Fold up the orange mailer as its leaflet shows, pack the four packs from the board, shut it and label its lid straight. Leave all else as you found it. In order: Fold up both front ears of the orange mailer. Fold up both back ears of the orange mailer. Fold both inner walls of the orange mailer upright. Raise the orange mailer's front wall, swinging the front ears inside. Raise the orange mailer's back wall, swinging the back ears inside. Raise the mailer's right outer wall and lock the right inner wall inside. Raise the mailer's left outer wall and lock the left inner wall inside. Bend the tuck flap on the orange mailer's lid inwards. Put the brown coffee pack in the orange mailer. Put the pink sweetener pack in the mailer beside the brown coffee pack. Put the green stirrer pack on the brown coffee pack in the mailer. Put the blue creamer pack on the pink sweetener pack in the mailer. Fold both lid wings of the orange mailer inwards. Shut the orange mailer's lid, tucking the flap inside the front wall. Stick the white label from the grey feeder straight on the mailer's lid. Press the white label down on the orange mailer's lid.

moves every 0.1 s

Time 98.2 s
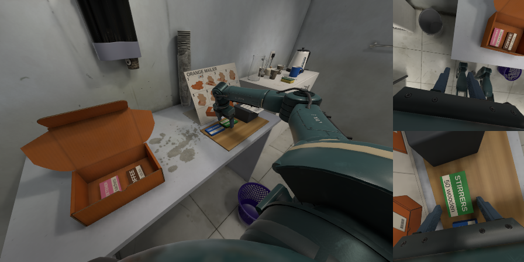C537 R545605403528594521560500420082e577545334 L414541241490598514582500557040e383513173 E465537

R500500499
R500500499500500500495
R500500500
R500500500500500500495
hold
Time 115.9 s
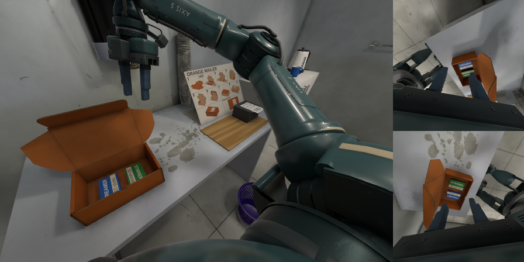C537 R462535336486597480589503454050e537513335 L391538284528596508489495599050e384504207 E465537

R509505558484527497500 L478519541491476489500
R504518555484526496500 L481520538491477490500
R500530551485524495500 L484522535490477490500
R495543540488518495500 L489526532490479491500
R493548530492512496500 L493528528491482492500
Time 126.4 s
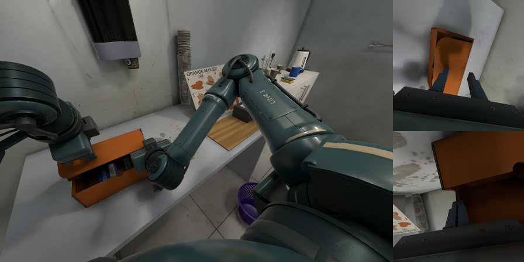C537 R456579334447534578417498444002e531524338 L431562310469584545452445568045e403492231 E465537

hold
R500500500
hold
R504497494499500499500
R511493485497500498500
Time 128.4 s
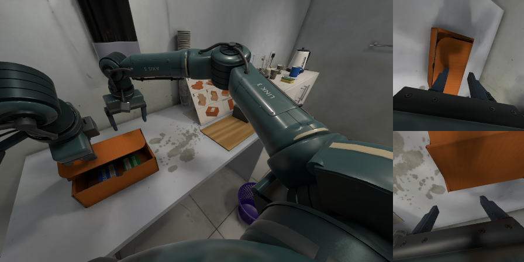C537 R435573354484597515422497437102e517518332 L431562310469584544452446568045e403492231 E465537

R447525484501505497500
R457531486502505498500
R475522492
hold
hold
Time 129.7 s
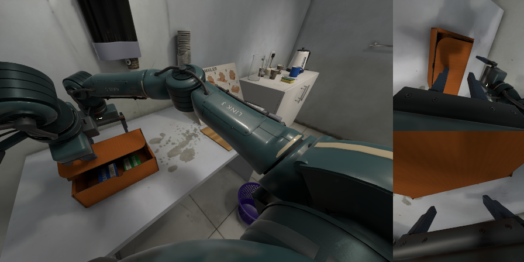C537 R417583349488598517418500442110e497526322 L431562310469584545452446568045e402492231 E465537

R501516500 L501503501
R502520501 L501503501
R502519500500501500500 L501503501500501500500
R505517496 L501503501
R506513492 L501505501
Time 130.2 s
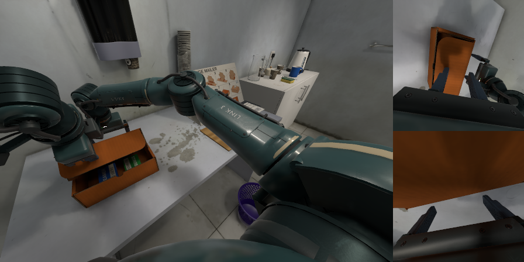C537 R418592348488598517418500443110e498530324 L432563311469584545452445569045e403492232 E465537

R505506493e505495503 L500510502
R502502497 L499515503
L497518504
L496519505
L495519506
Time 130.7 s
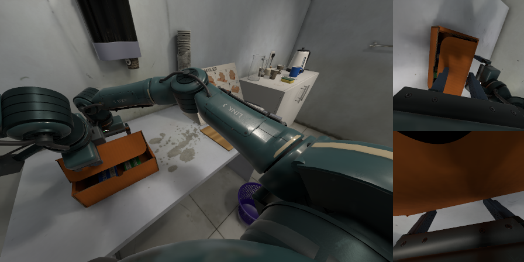C537 R419594347488598518418500443110e499528325 L431570312469584545452446569045e402495236 E465537

L496519506
L498518503501500501500e502505508
L500519499502500502500e503503507
L501518497506500504500
L501517497508500505512
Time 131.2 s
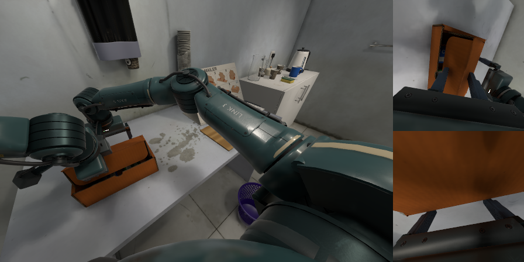C537 R419594347488598518418500443110e499528324 L431579313467581548454442567046e403498239 E465537

L502511496500499501500
L503505495491499494525
L504501494487500490500
L505502492488500490536e495502496
L506505492492500494500e498502499
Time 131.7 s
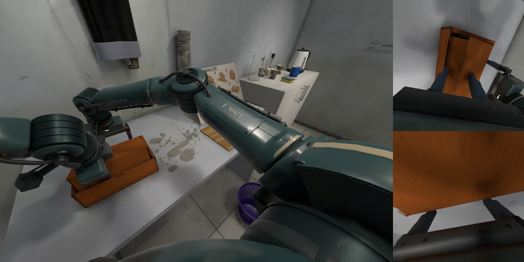C537 R419594346488598517418500443110e499528324 L432582310473587540450451572047e402499239 E465537

L505509492495500497500e499503502
L505513493
L503514496
L502515497
L501515498
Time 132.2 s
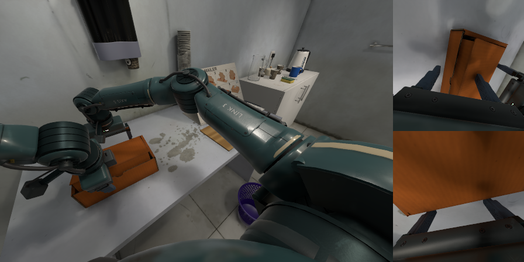C537 R419594346488598517418500443110e499529324 L435587307476591535448458574082e401501241 E465537

L501515499
L500514499
L500512500
L500510500
L500506500
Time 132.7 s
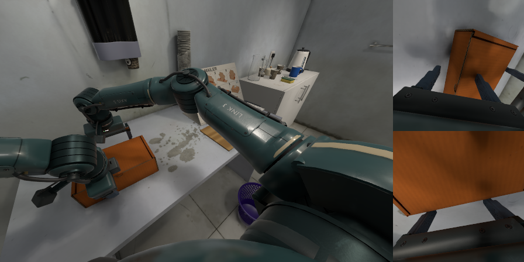C537 R419594346488598517418500443110e499529324 L435594307476591535448458574082e401504244 E465537

hold
hold
R498483503 L500484500
R496465506 L500466500
R496453505 L500454500e501478481
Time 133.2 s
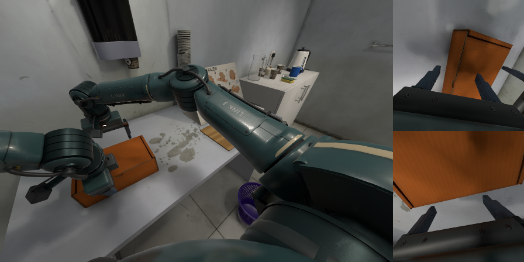C537 R419587347488598517418500443110e498526323 L435587306476591535448458574082e401501241 E465537

R499455501 L500455498499502500500e502479480
R502465497 L501462490495511503500
R504475494 L502470479491522506500
R505481493 L503475472489528507500
R506482492 L503476469489529506500
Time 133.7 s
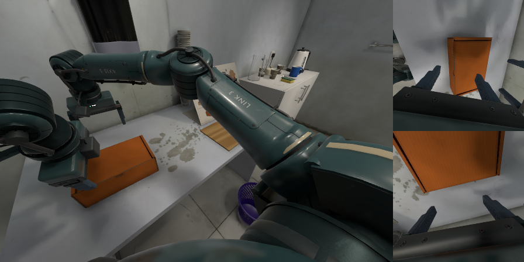C537 R420570346488598517418500443110e500518322 L436569299478592531473463589082e399494229 E465537

R507483491 L503476466489529506500
R507483491 L503474463489529506500
R507483490 L504473461490529505500
R507483490 L504472460490529504500
R507484490 L504474461490529504500e492500471
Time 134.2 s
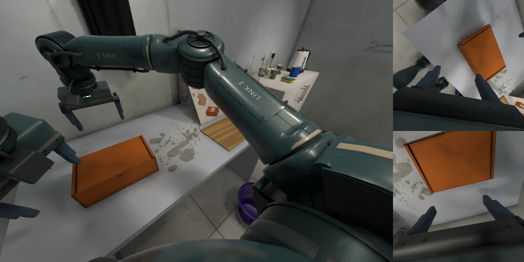C537 R423561341488598518418500443110e504512322 L437555280484596525525480595082e393493214 E465537

R507484490 L504476463490530504500e494501474
R508484490 L503478467491530504500e494503479
R508484489 L502481470491530503500e493505483
R508484489 L502482472491530502500e494506486
R507485490 L503484475492528502500e495506489
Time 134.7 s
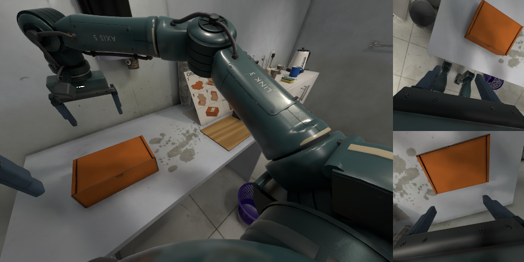C537 R427552335488598518418500443110e508506322 L439544262489598517572496569082e389495202 E465537

R505491494 L502490485495517501500
hold
hold
hold
hold
hold
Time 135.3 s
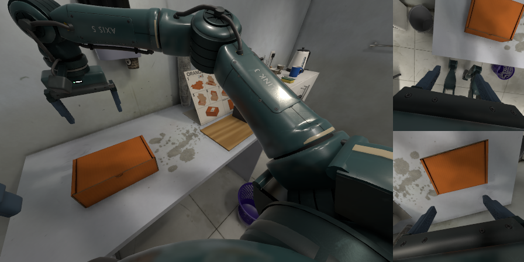C537 R428550334488598517418500443110e509505322 L439541258490599514582500558082e389496201 E465537

B499501496
B495504483
B491508465
B486512449
B484515438
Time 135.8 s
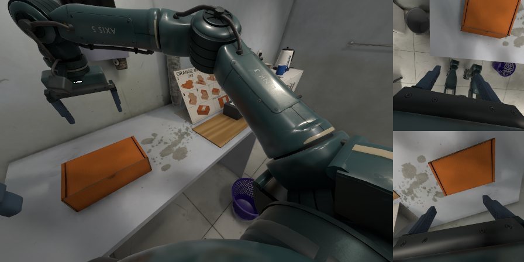C537 R428550334488598517418500443110e509505322 L439541258490599514582500558082e389496201 E465537

B482517433
B483517433
B484515440
B488512453
B492508469
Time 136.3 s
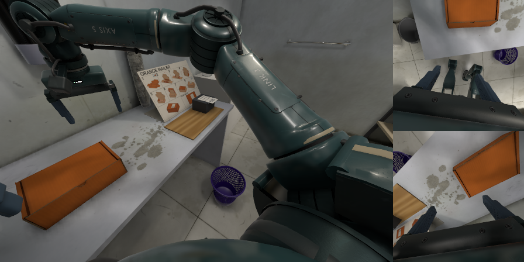C537 R428550334488598517418500443110e511505321 L439541258490599514582500558082e388496202 E465537

hold
hold
R500500500
hold
hold
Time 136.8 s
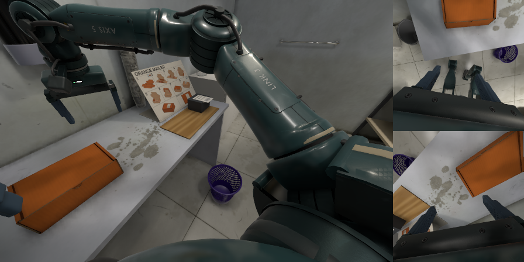C537 R428550334488598517418500443110e509505322 L439541258490599514582500558082e389496201 E465537

hold
R500501500 L500501500
R500506500e500506500 L500505500e500505500
R500514500e500514500 L500513500e500514500
R500521500e500521500 L500521500e500521500
R500526500e500524501 L500526500e499524501
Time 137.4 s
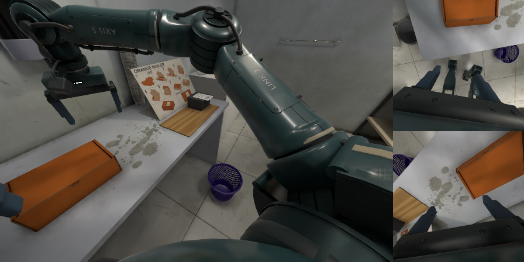C537 R428550334488598517418500443110e509506322 L439541258490599514582500558082e389497201 E465537

R500527500e500524501 L500527500e499524501
R500524501e500522501 L500524500e499522500
R500520500e500521500 L500521500e500521500
R500514500e500518498 L500515500e501519499
Re500511498 Le502511499
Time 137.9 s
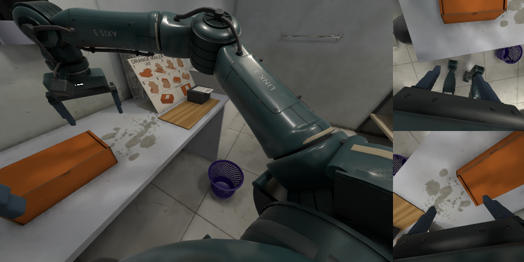C537 R428551334488598517418500443110e510505322 L439542258490599514582500558082e389496201 E465537

R500501500
hold
L500501500
R500501500
E503499
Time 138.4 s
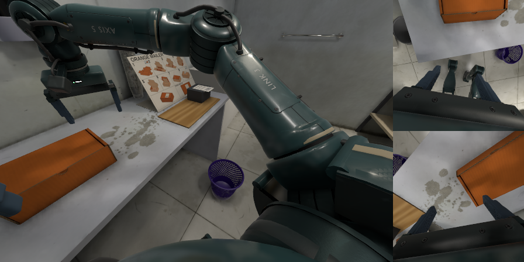C537 R428550334488598517418500443110e509505322 L439541258490599514582500558082e389496201 E465537

E521489
E551473
E579458
E592451
E583456
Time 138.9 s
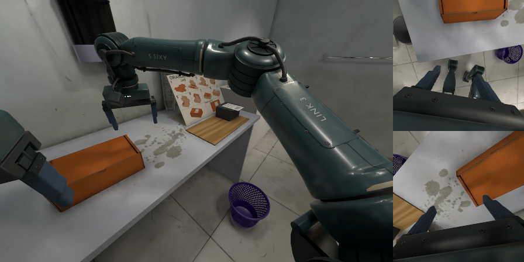C531 R452553346492598519408500461110e529507317 L447544270493599516592500540082e386498224 E477531

E555471
hold
hold
hold
hold
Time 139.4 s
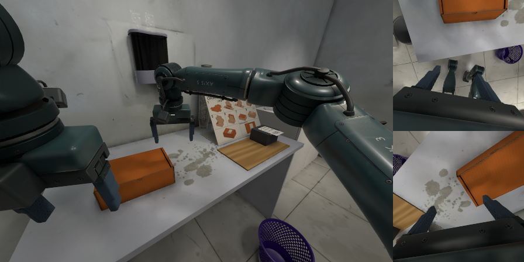C524 R483556353497598521401500485110e550510307 L459547281497599517599500516082e389502251 E490524

hold
hold
R510486504505507504460
R523472508511514508460
R539466513514518511460
R548472517513518511460
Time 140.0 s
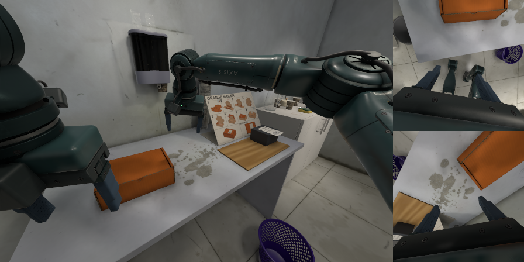C524 R491547356492594534400491500091e562505304 L459547281497599517599500516082e389502251 E490524

R555476520512517512460
R557480520511515512460
R559484520511515512460
R560486521511514513466e552509480
R559488521510512512500e548512479
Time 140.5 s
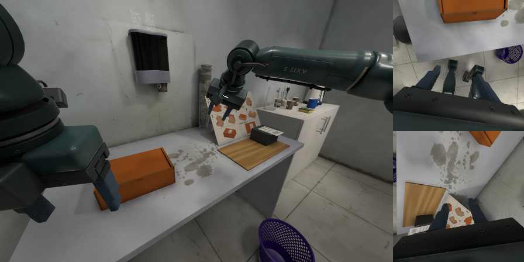C524 R524536368484580558410464524042e591506296 L459547281497599517599500516082e389501251 E490524

R559489521508511512500
R559491521507510511500
R559492521507509511500
R560493521508509512500
R560494521508509512500e529521480
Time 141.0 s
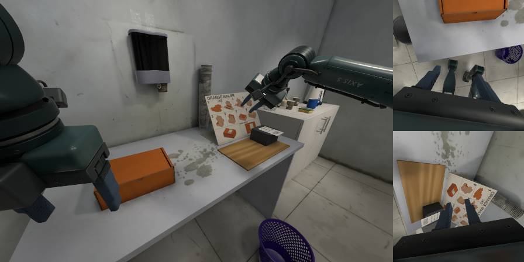C524 R556532378479567571425442532030e611517286 L459547281497599517599500516082e389502251 E490524

R560496520508509513500e525521481
R560497521508509514500e522522482
R561499521508509515500e519523484
R560500521508508516500e515521486
R561502521509508517500e513520487
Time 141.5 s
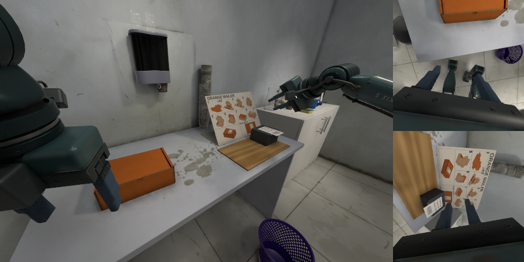C524 R587531389475550583449420532030e622529277 L459547281497599517599500516082e389501251 E490524

R560505521509507518500
R559508521509507519500
R557512520509507521500
R551522517508506519500
R542529514507504515500
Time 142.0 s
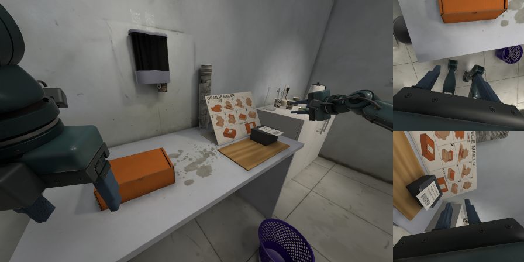C524 R616539398472527592482404523030e625538275 L459547281497599517599500516082e389502251 E490524

R525521508504502508500
R509508503502501503500
R499499500
hold
R500503500500500500497
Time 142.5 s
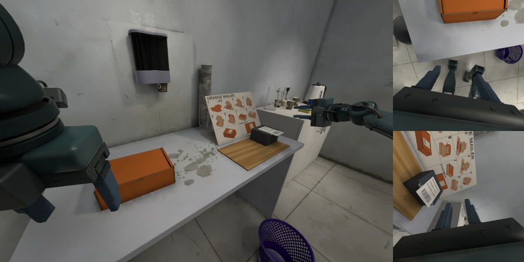C524 R620543400472523593487403520030e625542275 L459547281497599517599500516082e389502251 E490524

R499515500502500502500
R498529500505500504500
R499537500506500504500
R499537499506500504500
R500538499507500504500
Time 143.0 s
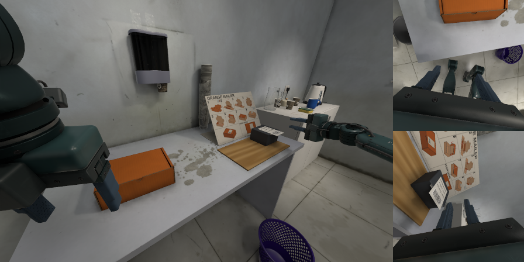C524 R619556400470514594492401513027e627549273 L459547281497599517599500516082e389502251 E490524

R500538499507500504500
R499539500506500504500
R498536502505501504497
R495529513505500503500e487522515
R492518523504500502500
